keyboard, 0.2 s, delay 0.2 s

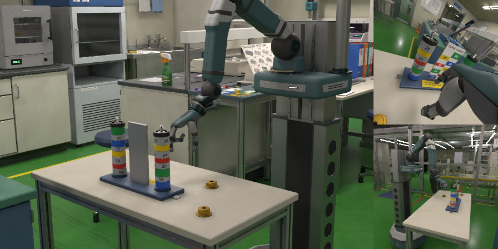R -20 467 1713, 0 97 -24, -96 -7 -28, 44, tips 15 6 125, 15 87 126, 7 44 74. Base. Camera 593, 0 22 98, 100 1 0

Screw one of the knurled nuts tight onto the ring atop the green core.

> d34 f19 s18 i4 q10 j1 x1
